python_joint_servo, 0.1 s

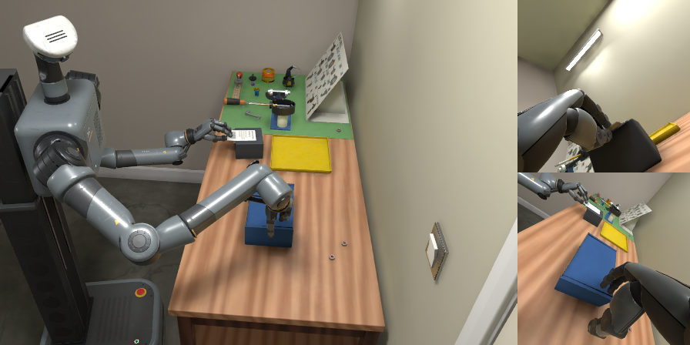R joints 44 47 -26 85 80 -81 -36, 642 -226 933, -3 -6 -100, 41 91 -7, 60, tips 17 9 124, 27 85 124, 6 85 125, -13 40 67. L joints -16 5 8 97 -23 29 32, 549 349 881, 94 -5 -34, -34 1 -94, 0, tips 17 -39 123, 24 -53 125, 6 -54 125, -13 -40 63. Torso joints 634. Base. Camera 437 -1217 1893, 12 79 -61, 99 -13 3
right.servo_j([0.772, 0.823, -0.447, 1.488, 1.399, -1.416, -0.633])
right.gripper.move(0.060)
right.move_thumb(0.017, 0.009, 0.124)
right.move_index(0.027, 0.085, 0.124)
right.move_middle(0.006, 0.085, 0.125)
right.move_ring(-0.013, 0.040, 0.067)
left.servo_j([-0.281, 0.087, 0.137, 1.690, -0.403, 0.504, 0.562])
left.gripper.move(0.000)
left.move_thumb(0.017, -0.039, 0.123)
left.move_index(0.024, -0.053, 0.125)
left.move_middle(0.006, -0.054, 0.125)
left.move_ring(-0.013, -0.040, 0.063)
torso.move(0.634)
base.move(0.000, 0.000, 0.000)

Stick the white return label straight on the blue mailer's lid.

right.servo_j([0.771, 0.824, -0.446, 1.492, 1.399, -1.416, -0.631])
right.move_thumb(0.017, 0.008, 0.124)
right.move_ring(-0.013, 0.040, 0.068)
left.servo_j([-0.295, 0.103, 0.131, 1.747, -0.410, 0.461, 0.589])
left.move_thumb(0.018, -0.043, 0.122)
left.move_index(0.024, -0.050, 0.124)
left.move_middle(0.006, -0.051, 0.124)
left.move_ring(-0.013, -0.040, 0.061)
